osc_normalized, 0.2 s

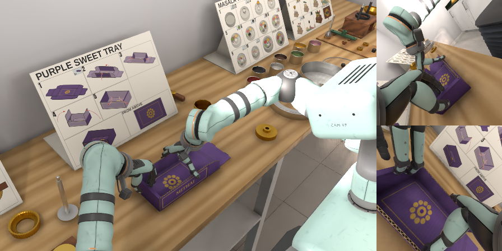R 520 -2 26, -25 1 -97, 97 -1 -25, 81, tips 16 -32 88, 17 109 90, 3 111 91. L 523 132 63, 1 -8 -100, 0 100 -8, 22, tips 13 -24 104, 18 -56 105, 3 -60 108. Base. Camera 45 518 784, 51 -58 -64, -72 -69 4

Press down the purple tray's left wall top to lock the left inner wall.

[0.000, 0.000, 0.000, 0.000, 0.000, 0.000, -1.00, 0.000, 0.000, 0.000, 0.000, 0.000, 0.000, 0.000, 0.000, 0.000, 0.000, 0.000, 0.000, 0.000, 0.000, 0.000, 0.52, 0.000, 0.000, 0.000, 0.000, 0.000, 0.000, -0.004, 0.017, -0.012, 0.000, 0.000, 0.000]
